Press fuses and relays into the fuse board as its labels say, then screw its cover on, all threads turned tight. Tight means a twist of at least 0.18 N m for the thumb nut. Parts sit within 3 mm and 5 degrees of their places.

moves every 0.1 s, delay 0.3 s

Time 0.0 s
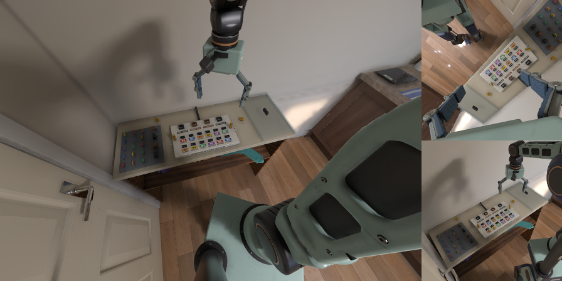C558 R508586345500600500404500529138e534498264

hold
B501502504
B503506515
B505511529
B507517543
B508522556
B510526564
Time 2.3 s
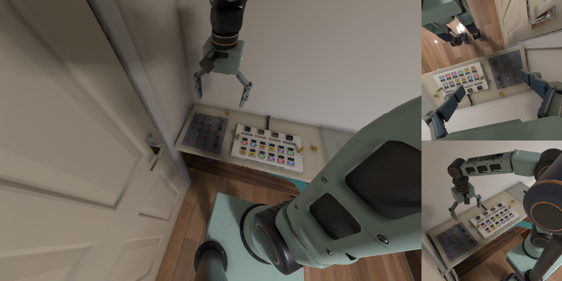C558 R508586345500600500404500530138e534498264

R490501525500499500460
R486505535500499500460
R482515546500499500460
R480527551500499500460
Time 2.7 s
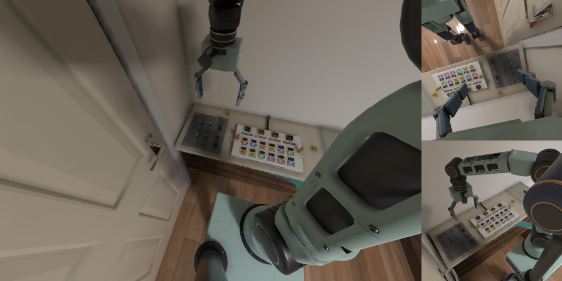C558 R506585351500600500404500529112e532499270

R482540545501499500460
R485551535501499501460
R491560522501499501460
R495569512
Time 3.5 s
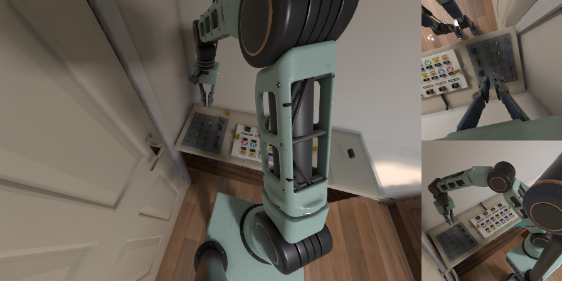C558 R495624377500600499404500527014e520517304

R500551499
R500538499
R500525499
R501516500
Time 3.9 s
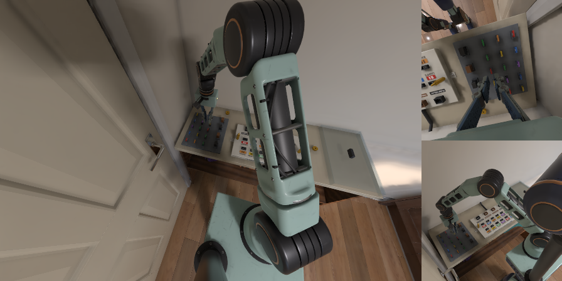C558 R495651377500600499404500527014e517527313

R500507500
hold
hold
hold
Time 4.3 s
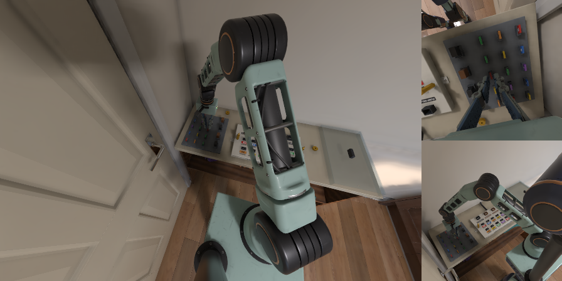C558 R495659377500600500404500527014e516531316

hold
R501506500
R501511500
R501512500
R500510500
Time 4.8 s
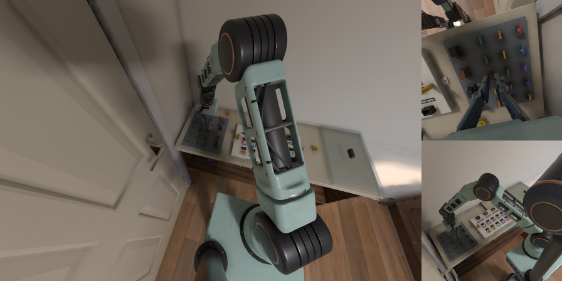C558 R495659377500600500404500527014e516531316

R500506500
R500503500
hold
R500500500500500500486
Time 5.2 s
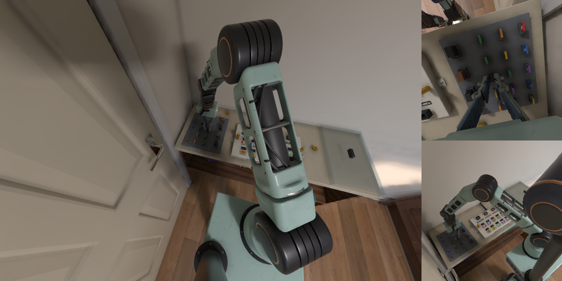C558 R495664377500600500404500527014e515533318

R500500500
hold
hold
hold
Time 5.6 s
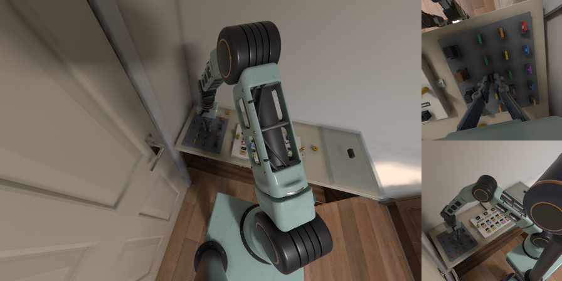C558 R495664377500600500404500527007e515533318

hold
hold
hold
R500493500
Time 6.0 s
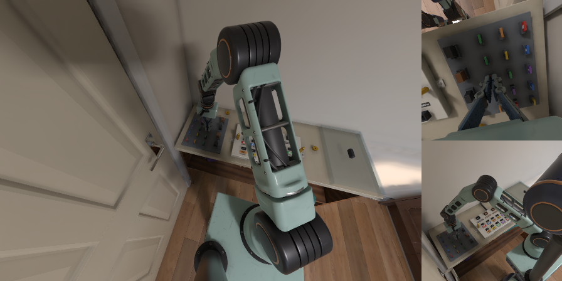C558 R495664377500600500404500527003e515533318

R502483500500498500500
R508471497500493500500
R516462494500487500500
R527462491500478500500
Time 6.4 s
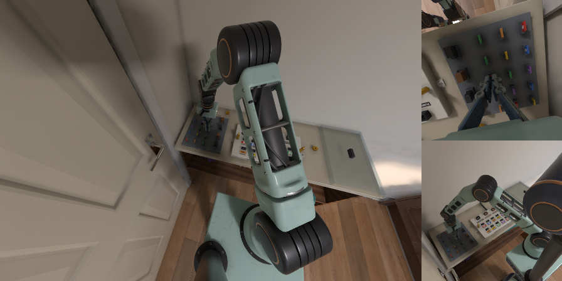C558 R495662377500600500404500526003e516531317

R537468488499469500500
R544482486499464500500
R546493485499462500500
R547498484500460500500
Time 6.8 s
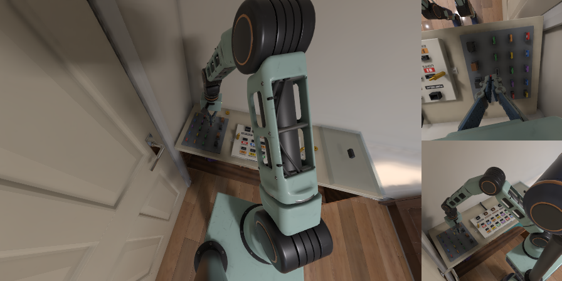C558 R504647374500600501400500501003e526520309

R547499484500460500500
R548500483500460499500
R546500485500461499500
R542500486499464499500
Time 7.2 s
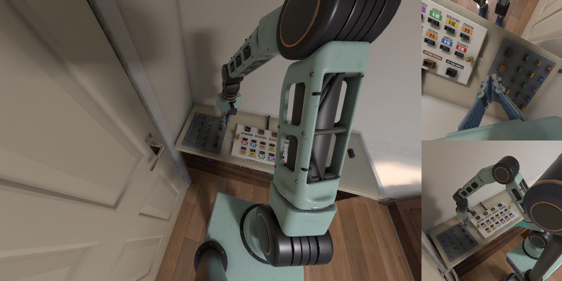C558 R524644367499600500416500446003e541515304

R536501488499470500500
R526505491500478500500
R515510495500487500500
R506521498500493499500
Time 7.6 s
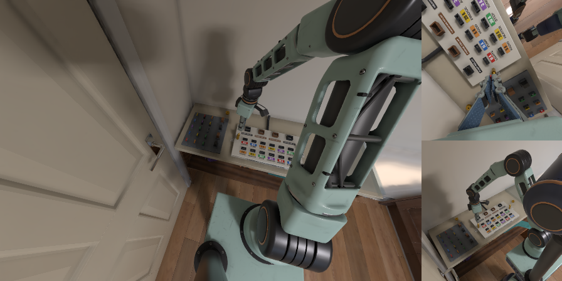C558 R543644361500600500456500410003e553513299

R502529499
R500527500
R500519500
R499509500
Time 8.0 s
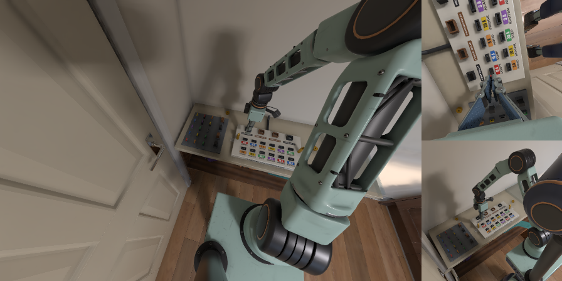C558 R549651359500600500473500404003e556516303

hold
hold
hold
hold
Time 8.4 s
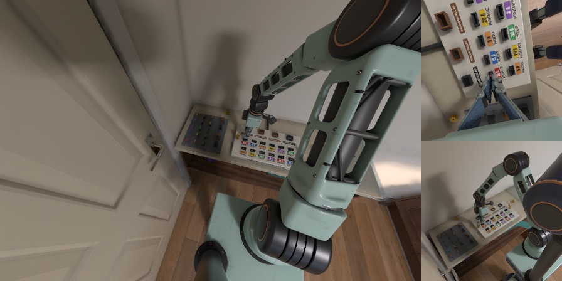C558 R549658358500600500473500404003e556519306

R500502500
R500505500
R500508500
R500509500
R500512500
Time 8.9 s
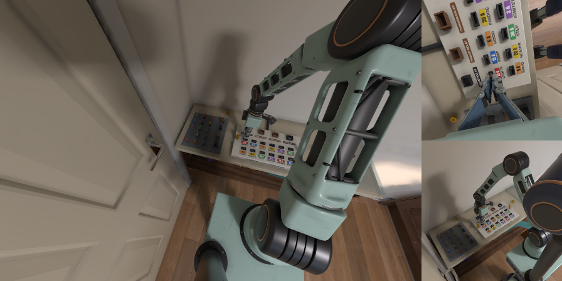C558 R549658359500600500473500404003e557519306

R501514500
R501515500
R500514500
R500506500
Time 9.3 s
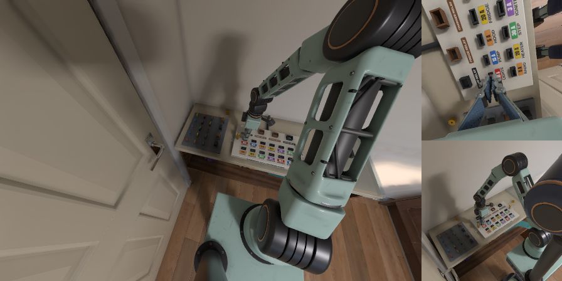C558 R549661359500600500473500404003e557521309

R501500500
R501498500
hold
R500497500
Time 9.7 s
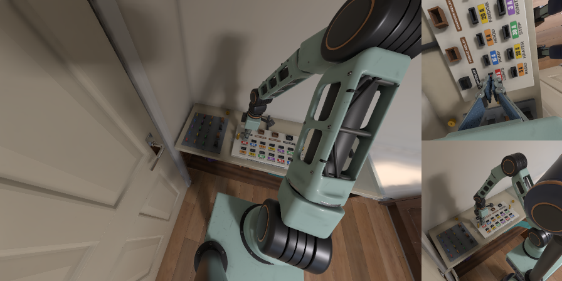C558 R549662359500600500473500404003e557521308

hold
hold
R501498500500500500510
R501500500500500500508
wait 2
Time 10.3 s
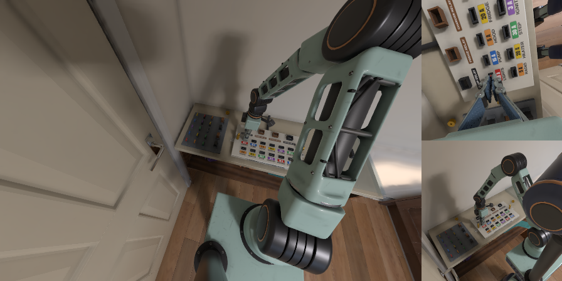C558 R549662359500600500473500404005e557521308

hold
hold
hold
R499492500
R500483500
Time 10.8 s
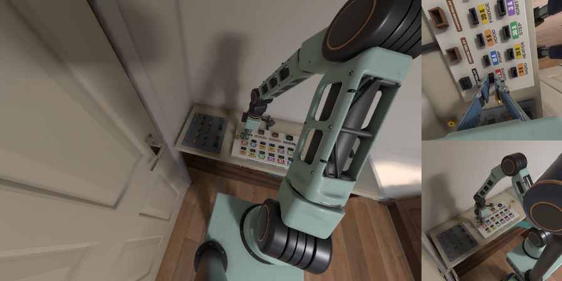C558 R549662359500600500473500404014e557521309

R500473500
R500469499
R495474501500502500500
R488484502500506500500
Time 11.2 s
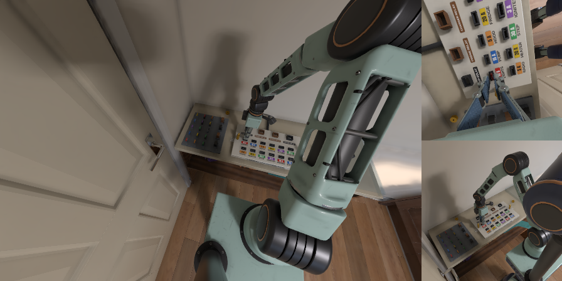C558 R549655359500600500473500404014e557517304

R472493505500515500500
R456498507499525500500
R441500509499532500500
R431501511500537500500
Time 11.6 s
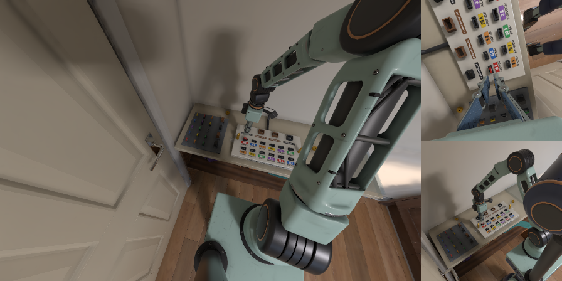C558 R543647360500600500462500407014e552514301

R429501510500539500500
R429500510500540500500
R429500511500541500500
R428501511501541501500
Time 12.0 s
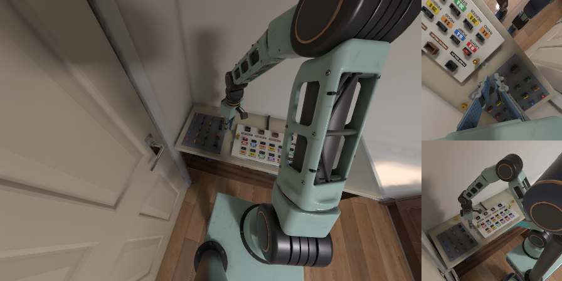C558 R515647364500600500421500439014e535516305

R430503510501539501500
R436506509500536500500
R449515508500529500500
R466524505501520501500
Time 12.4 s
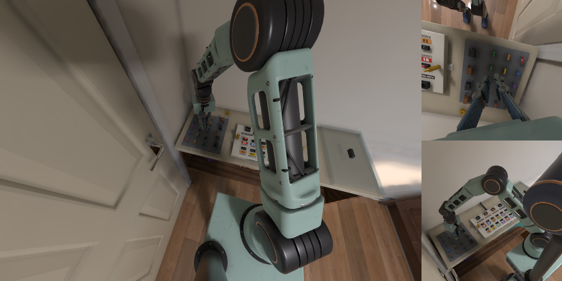C558 R485647369500600500400500494014e515523308

R483523503501511501500
R495516501
R500508501
R501503500
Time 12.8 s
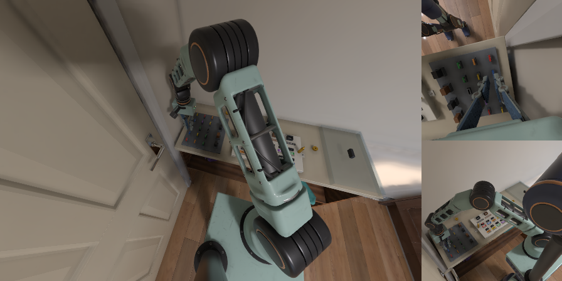C558 R468656371501600499403501526014e502533312

hold
hold
hold
hold
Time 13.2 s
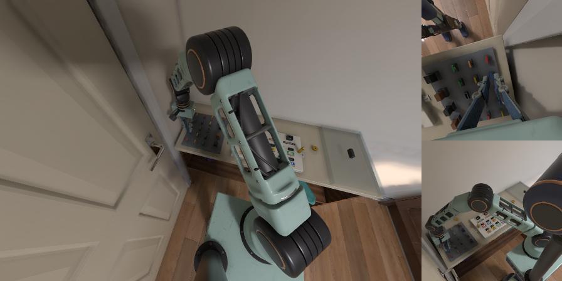C558 R468658371500600500404500526014e502534312

R500507500500501500500
R501514501
R501516501
R500513500
R500508500
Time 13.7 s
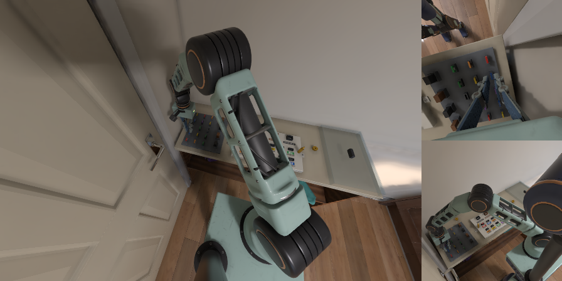C558 R468661372500600500404500527014e502535313

hold
R500501500
R500500499500500500486
hold
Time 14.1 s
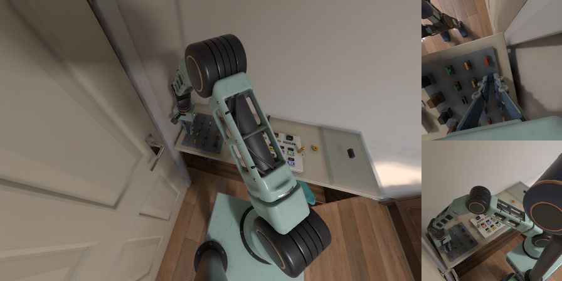C558 R468664372500600500404500527014e501537315

hold
hold
hold
hold
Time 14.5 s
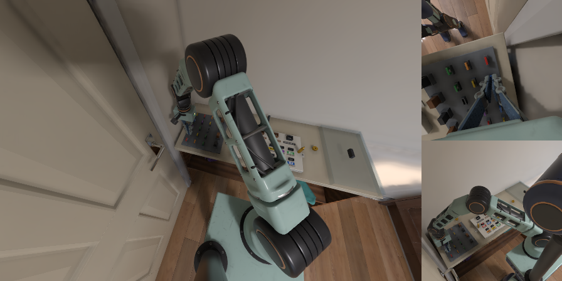C558 R468664372500600500404500527004e501537314

hold
hold
R500493501
R501484500500499500500
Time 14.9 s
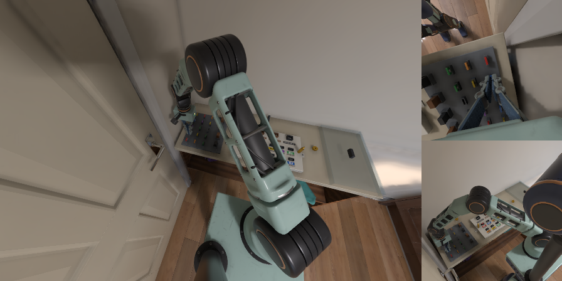C558 R468664372500600500404500527003e501537314

R508471499500496500500
R517461497500492500500
R532462495500485500500
R547470492499477500500
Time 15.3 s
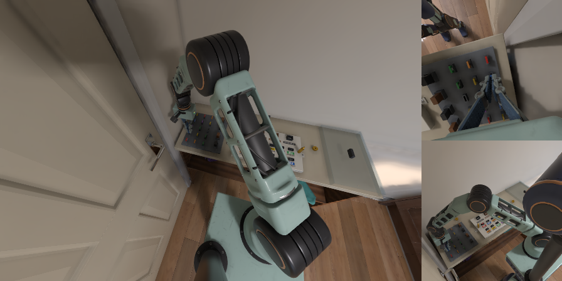C558 R470658371500600500403500525003e503533312

R558483490499472500500
R565493489499469500500
R567499489500467500500
R566500490500467499500
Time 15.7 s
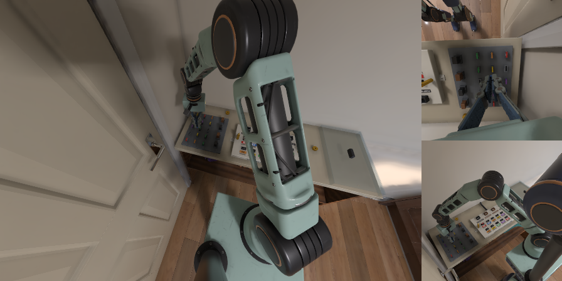C558 R488645368500600500400500493003e518520307

R566500489500467499500
R567500489499467499500
R568500488499467499500
R567500489500467500500e534495489
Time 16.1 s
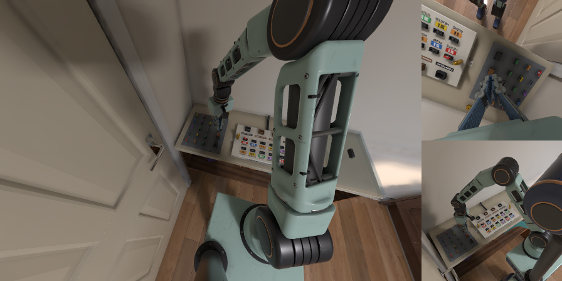C558 R517645363500600501415500447003e536514303

R565504489500468500500
R560510490500470499500
R545521492500477499500
R532529495500484499500
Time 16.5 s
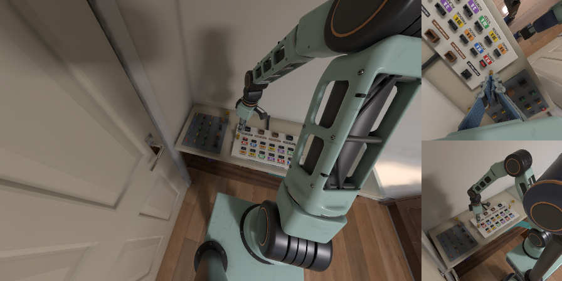C558 R546645358499600500450500413003e552512298

R517528498500491499500
R505519499
R500509499
hold
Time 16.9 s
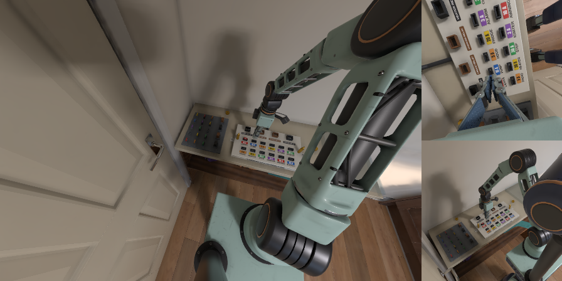C558 R560656356500600499473499404003e561517302

hold
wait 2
R500502500
R501504500
R500507500
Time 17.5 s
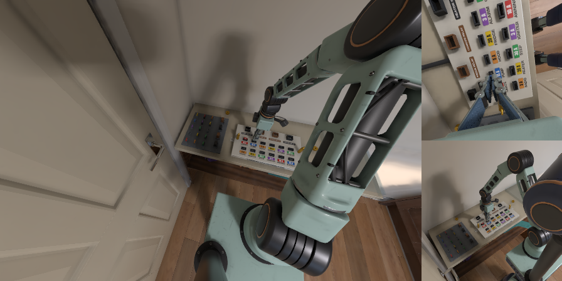C558 R560658355500600500474500404003e561518303

R500509500
R500511499
R500514499
R500515499
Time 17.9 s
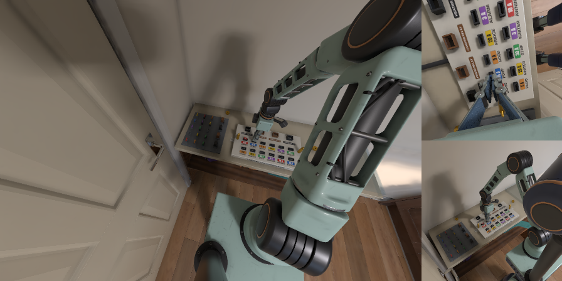C558 R561660356500600500474500404003e562519305

R500512499
R500506499
R500501499
R500499499
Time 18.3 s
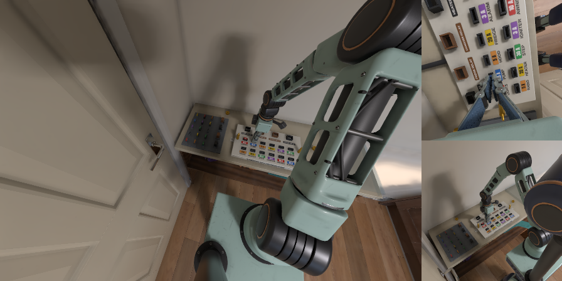C558 R561662356501600500474500404003e562520307

hold
R500498500
hold
hold
R500499500500501500510
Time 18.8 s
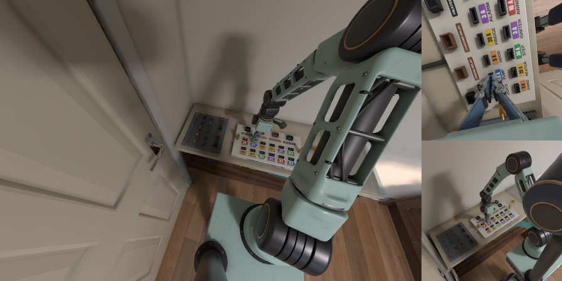C558 R561662355500600500474500404003e562520306

R500500499500501500508
hold
hold
hold
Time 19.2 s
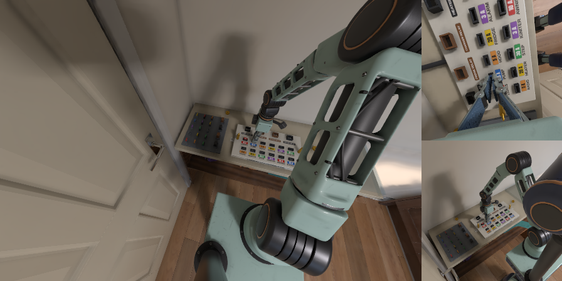C558 R561662355500600500473500404014e562520306

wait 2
R500494500
R499487501
R495482504500504500500
R488482510500509500500
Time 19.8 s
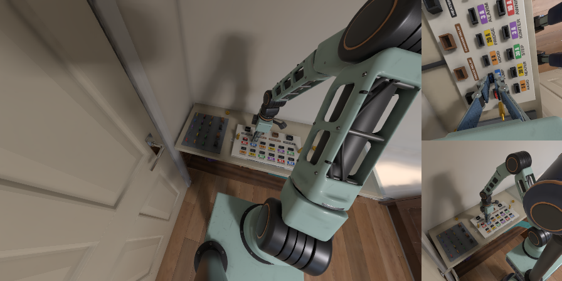C558 R561661355500600500473500404014e561519305

R476488519500518500500
R466495527500527500500
R456500534500533500500
R451501538500537500500
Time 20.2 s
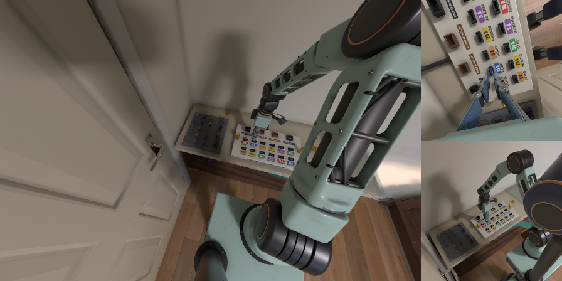C558 R555654360500600500459500409014e557517304

R448500540500540500500
R448500539500540500500
R448500539501540500500
R451501538501539500500
